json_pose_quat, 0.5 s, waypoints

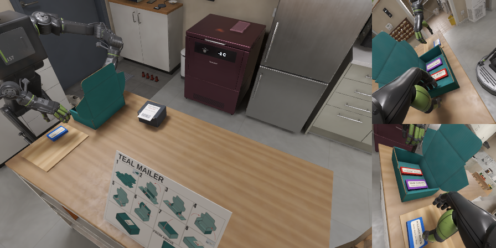R 460 -138 960, -1 0 -100, 75 66 0, 72, tips 15 3 124, 21 90 126, 4 90 125, -13 91 122, -27 88 109. L 468 227 969, -2 0 -100, -19 98 0, 30, tips 15 -24 125, 21 -69 126, 4 -69 125, -13 -70 122, -28 -72 109. Base. Camera 1353 -509 1702, -32 63 -71, 88 47 3
{"right": {"position": [0.460, -0.138, 0.960], "rotation": [0.003, -0.414, -0.910, 0.000], "gripper": 0.072, "thumb": [0.015, 0.003, 0.124], "index": [0.021, 0.090, 0.126], "middle": [0.004, 0.090, 0.125], "ring": [-0.013, 0.091, 0.122], "little": [-0.027, 0.088, 0.109]}, "left": {"position": [0.468, 0.227, 0.969], "rotation": [0.008, 0.093, -0.996, -0.001], "gripper": 0.030, "thumb": [0.015, -0.024, 0.125], "index": [0.021, -0.069, 0.126], "middle": [0.004, -0.069, 0.125], "ring": [-0.013, -0.070, 0.122], "little": [-0.028, -0.072, 0.109]}, "base": [0.000, 0.000, 0.000]}

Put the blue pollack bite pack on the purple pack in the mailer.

{"right": {"position": [0.449, -0.161, 0.943], "rotation": [0.004, -0.645, -0.764, 0.000], "gripper": 0.073, "index": [0.021, 0.091, 0.126], "ring": [-0.013, 0.090, 0.122], "little": [-0.028, 0.092, 0.108]}, "left": {"gripper": 0.029, "thumb": [0.015, -0.025, 0.125], "index": [0.021, -0.068, 0.125]}}
